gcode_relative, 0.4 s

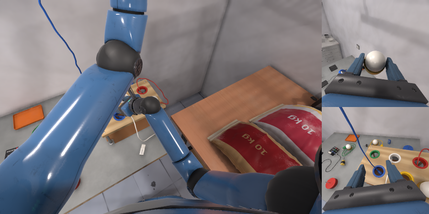R 563 119 1131, 55 61 -57, 74 -67 0, 60. L 643 157 1721, 47 85 -24, 87 -48 1, 61. Base. Head -8 55. Camera 102 -10 1733, 57 -8 -82, -14 -99 0

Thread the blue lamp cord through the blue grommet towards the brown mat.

T1 G91 G1 X2.9 Y27.7 Z-1.4 A-0.4 B0.1 C2.2 S56.1
T2 G91 G1 X-0.4 Y0.0 Z-0.2 A0.0 B0.0 C0.0 S51.2
